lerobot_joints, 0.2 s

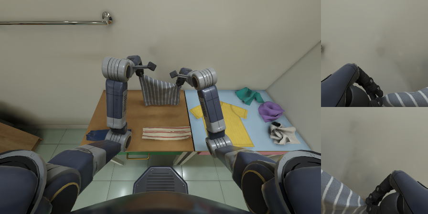R joints 13 37 -29 105 9 -85 29, 573 -104 1029, 26 20 -94, 97 -5 25, 0, tips 15 35 125, 24 45 124, 7 48 125, -10 43 56, -22 42 51. L joints -9 41 -7 109 -7 -91 16, 572 103 1098, 37 -9 -92, -93 -4 -37, 0, tips 15 -34 124, 24 -47 124, 6 -47 124, -10 -43 56, -22 -42 51. Torso joints 597. Base. Head 0 54. Camera 107 0 1447, 58 0 -82, 0 -100 0
{"right_j1.pos": 12.9, "right_j2.pos": 36.7, "right_j3.pos": -28.8, "right_j4.pos": 105.3, "right_j5.pos": 8.9, "right_j6.pos": -84.7, "right_j7.pos": 28.8, "right_grip.pos": 0, "right_thumb_x.pos": 14.8, "right_thumb_y.pos": 35.4, "right_thumb_z.pos": 124.8, "right_index_x.pos": 23.9, "right_index_y.pos": 45.3, "right_index_z.pos": 124.0, "right_middle_x.pos": 6.7, "right_middle_y.pos": 47.6, "right_middle_z.pos": 124.8, "right_ring_x.pos": -10.4, "right_ring_y.pos": 43.3, "right_ring_z.pos": 55.6, "right_little_x.pos": -21.9, "right_little_y.pos": 41.9, "right_little_z.pos": 50.7, "left_j1.pos": -8.8, "left_j2.pos": 41.3, "left_j3.pos": -6.5, "left_j4.pos": 108.7, "left_j5.pos": -6.6, "left_j6.pos": -91.5, "left_j7.pos": 15.5, "left_grip.pos": 0, "left_thumb_x.pos": 15.1, "left_thumb_y.pos": -34.4, "left_thumb_z.pos": 123.7, "left_index_x.pos": 23.5, "left_index_y.pos": -46.6, "left_index_z.pos": 124.5, "left_middle_x.pos": 5.8, "left_middle_y.pos": -47.1, "left_middle_z.pos": 123.6, "left_ring_x.pos": -10.0, "left_ring_y.pos": -42.7, "left_ring_z.pos": 56.1, "left_little_x.pos": -21.8, "left_little_y.pos": -41.9, "left_little_z.pos": 50.6, "t1.pos": 596.6, "forward.pos": 0.0, "left.pos": 0.0, "turn_left.pos": 0.0, "pan.pos": 0.1, "tilt.pos": 54.5}

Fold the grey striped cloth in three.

{"right_j1.pos": 12.9, "right_j2.pos": 36.7, "right_j3.pos": -28.8, "right_j4.pos": 105.3, "right_j5.pos": 8.9, "right_j6.pos": -84.7, "right_j7.pos": 28.8, "right_grip.pos": 1, "right_thumb_x.pos": 15.8, "right_thumb_y.pos": 48.0, "right_thumb_z.pos": 120.8, "right_index_x.pos": 22.3, "right_index_y.pos": 42.4, "right_index_z.pos": 122.5, "right_middle_x.pos": 5.9, "right_middle_y.pos": 42.9, "right_middle_z.pos": 122.3, "right_ring_x.pos": -10.2, "right_ring_y.pos": 43.0, "right_ring_z.pos": 55.6, "right_little_x.pos": -21.5, "right_little_y.pos": 41.8, "right_little_z.pos": 50.6, "left_j1.pos": -8.9, "left_j2.pos": 41.3, "left_j3.pos": -6.5, "left_j4.pos": 108.9, "left_j5.pos": -6.6, "left_j6.pos": -91.7, "left_j7.pos": 15.5, "left_grip.pos": 0, "left_thumb_x.pos": 15.7, "left_thumb_y.pos": -42.8, "left_thumb_z.pos": 121.4, "left_index_x.pos": 21.9, "left_index_y.pos": -42.2, "left_index_z.pos": 122.7, "left_middle_x.pos": 5.5, "left_middle_y.pos": -45.5, "left_middle_z.pos": 122.8, "left_ring_x.pos": -10.6, "left_ring_y.pos": -42.2, "left_ring_z.pos": 55.6, "left_little_x.pos": -21.4, "left_little_y.pos": -41.9, "left_little_z.pos": 50.5, "t1.pos": 596.6, "forward.pos": 0.0, "left.pos": 0.1, "turn_left.pos": 0.0, "pan.pos": 0.0, "tilt.pos": 54.5}
